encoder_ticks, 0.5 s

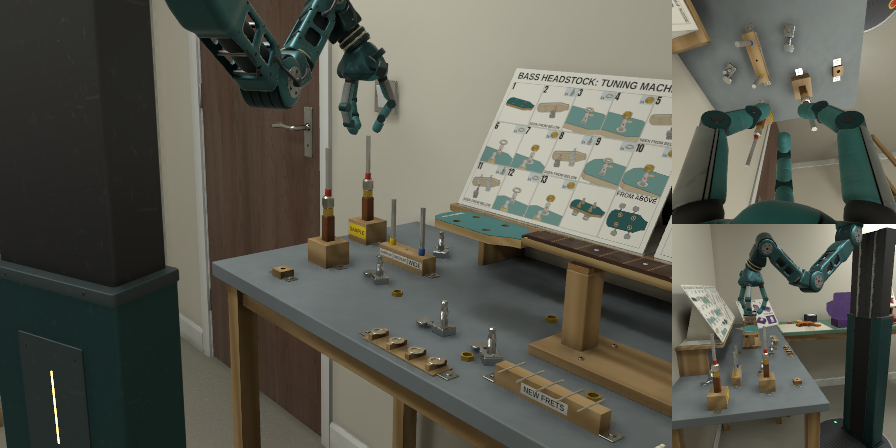R joints -8 47 79 -40 -107 -122, 619 13 1138, 5 1 -100, -39 92 -1, 39, tips 0 -28 153, 24 14 152, -24 14 152. Torso joints 815. Base. Camera -754 -760 1362, 82 50 -26, 52 -85 0
1952,2582,2947,1593,835,658,39,0,-28,153,24,14,152,-24,14,152,815,0,0,2048

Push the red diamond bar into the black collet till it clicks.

1980,2587,2947,1603,848,636,39,0,-28,152,24,14,152,-24,14,152,815,0,0,2048
